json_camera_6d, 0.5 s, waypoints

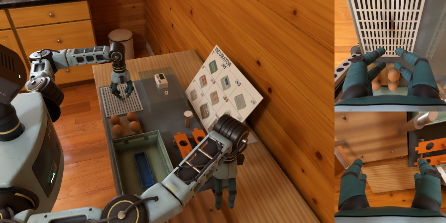R 150 211 802, 0 74 68, -12 -67 73, 112, tips 19 -66 131, 19 66 131, -19 66 131, -19 -66 131. L -211 -85 1304, 0 74 67, 96 -20 22, 19, tips 19 18 131, 19 -18 131, -19 -18 131, -19 18 131. Base. Camera 925, 0 -74 -68
{"right": {"position": [0.150, 0.211, 0.802], "rotation": [-0.992, 0.081, -0.095, -0.124, -0.671, 0.731], "gripper": 0.112, "thumb": [0.019, -0.066, 0.131], "index": [0.019, 0.066, 0.131], "middle": [-0.019, 0.066, 0.131], "ring": [-0.019, -0.066, 0.131]}, "left": {"position": [-0.211, -0.085, 1.304], "rotation": [-0.293, -0.641, 0.709, 0.956, -0.196, 0.217], "gripper": 0.019, "thumb": [0.019, 0.018, 0.131], "index": [0.019, -0.018, 0.131], "middle": [-0.019, -0.018, 0.131], "ring": [-0.019, 0.018, 0.131]}, "base": [0.000, 0.000, 0.000]}

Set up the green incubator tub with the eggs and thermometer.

{"right": {"position": [0.150, 0.211, 0.802], "rotation": [-0.992, 0.082, -0.094, -0.124, -0.671, 0.731], "gripper": 0.112, "thumb": [0.019, -0.066, 0.131], "index": [0.019, 0.066, 0.131], "middle": [-0.019, 0.066, 0.131], "ring": [-0.019, -0.066, 0.131]}, "left": {"position": [-0.238, -0.110, 1.377], "rotation": [-0.292, -0.650, 0.702, 0.956, -0.196, 0.216], "gripper": 0.019, "thumb": [0.019, 0.018, 0.131], "index": [0.019, -0.018, 0.131], "middle": [-0.019, -0.018, 0.131], "ring": [-0.019, 0.017, 0.131]}, "base": [0.000, 0.000, 0.000]}
